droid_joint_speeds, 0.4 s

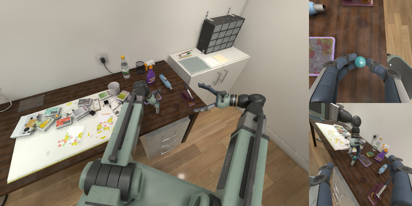R joints 13 93 61 71 -98 -25, 541 -48 280, 9 94 -32, 91 5 41, 126, tips 0 -75 146, 12 74 147, -12 74 147. L joints 13 87 24 23 -74 26, 555 191 92, 30 -32 -90, -74 -67 -1, 19, tips 0 19 146, 12 -16 147, -12 -17 147. Torso joints 586. Camera 32 26 791, 60 21 -78, 34 -94 0

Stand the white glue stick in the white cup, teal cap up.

[0.00, 0.00, 0.000, 0.00, 0.00, 0.00, 0.00, 0.000, 0.000, 0.000, 0.000, 0.000, 0.000, 0.000, 0.000, 0.000, 0.00, 0.18, -0.003, -0.02, -0.16, 0.09, 0.98, 0.000, -0.006, -0.004, 0.000, 0.002, -0.004, 0.000, 0.001, -0.003, 0.000]
